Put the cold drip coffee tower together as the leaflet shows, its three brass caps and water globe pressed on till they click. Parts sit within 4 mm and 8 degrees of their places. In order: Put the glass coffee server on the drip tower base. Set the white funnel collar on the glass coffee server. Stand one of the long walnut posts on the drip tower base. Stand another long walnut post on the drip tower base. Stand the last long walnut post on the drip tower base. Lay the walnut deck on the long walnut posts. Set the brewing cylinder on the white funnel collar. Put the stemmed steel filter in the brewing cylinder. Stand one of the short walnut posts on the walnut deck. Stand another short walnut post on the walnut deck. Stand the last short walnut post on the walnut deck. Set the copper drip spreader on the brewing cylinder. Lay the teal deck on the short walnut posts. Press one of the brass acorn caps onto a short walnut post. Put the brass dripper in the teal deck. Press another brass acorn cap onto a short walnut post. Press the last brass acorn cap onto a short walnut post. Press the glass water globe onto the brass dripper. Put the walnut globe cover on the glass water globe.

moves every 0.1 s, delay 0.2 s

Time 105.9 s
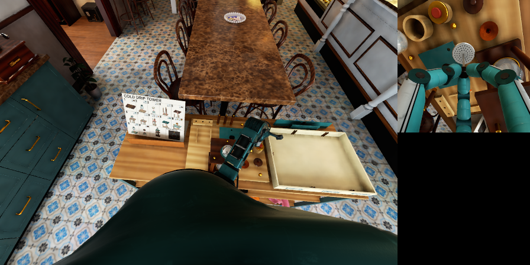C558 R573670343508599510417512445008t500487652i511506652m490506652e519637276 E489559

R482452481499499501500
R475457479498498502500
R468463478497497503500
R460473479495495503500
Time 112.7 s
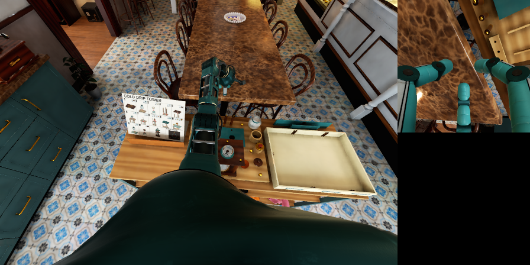C558 R536641409513594531413526458036t500474653i523513652m477513652e506603319 E489559

hold
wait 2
R501500500
hold
hold
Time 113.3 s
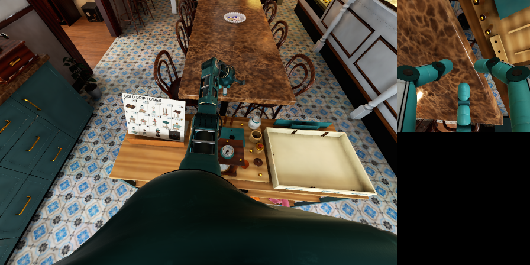C558 R536641409513594531413527458036t500474653i523513652m477513652e506603319 E489559

hold
R500501500
R500505500e500505501
R500511500e500511501
R500517500e500517501
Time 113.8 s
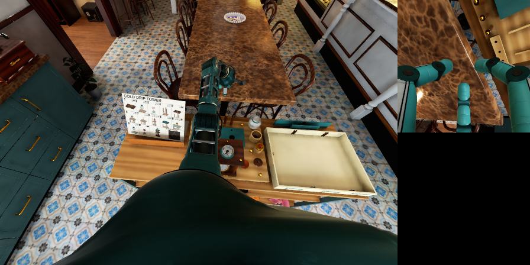C558 R536642409513594531413527458036t500474653i523513652m477513652e506603319 E489559

R500521501e500520500
R500526500e500522500
R500525500e500521500
R500522500e500520500
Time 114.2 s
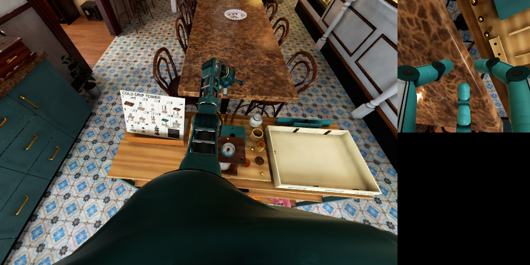C558 R536642409513594531413527458036t500474653i523513652m477513652e506602319 E489559

R499519500e500520500
R499520500e500520500
R500520500e500520500
R500521499e500521500
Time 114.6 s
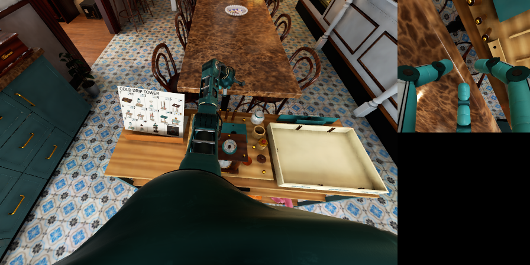C558 R536643409513594531413527458036t500474653i523513652m477513652e506602319 E489559

R500520500e500520500
R500520500e500520500
R500518500e500520501
R500519500e500521500
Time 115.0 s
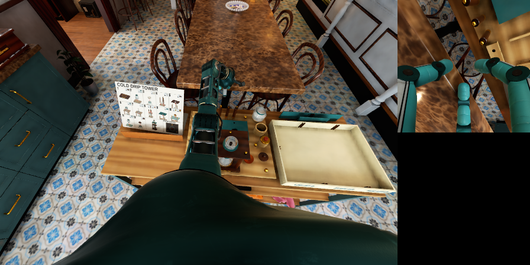C558 R536644409513594531413527458036t500474653i523513652m477513652e506602319 E489559

R500521500e500521500
R500521500e500521500
R500521500e500521500
R500521500e500521500
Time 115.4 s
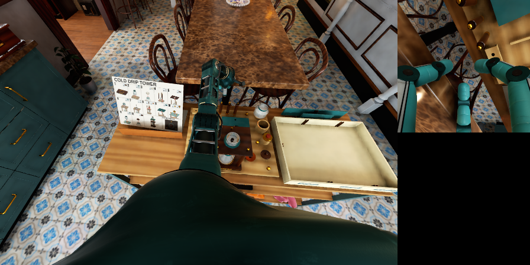C558 R536643409513594531413527458036t500474653i523513652m477513652e506602319 E489559

R500521500e500521500
R500520500e500521500
R500520499e500521500
R500517500e500519500
